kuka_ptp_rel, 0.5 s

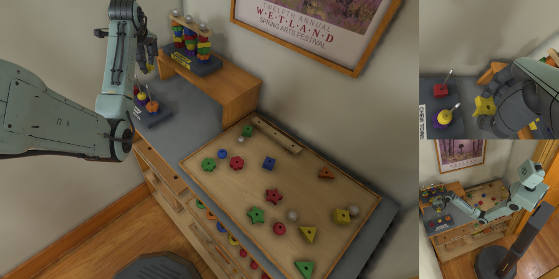R joints -20 25 99 1 -87 -2, 663 237 201, -1 0 -100, 92 38 -1, 25, tips 20 34 148, 32 78 150, 7 79 149, -13 52 67. Torso joints 833. Base. Camera 55 -283 678, 59 25 -76, 39 -92 0

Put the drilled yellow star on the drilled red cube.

PTP_REL {A1 -5.97, A2 6.93, A3 -11.83, A4 -0.24, A5 4.75, A6 -0.22}
GRIP(10.3)
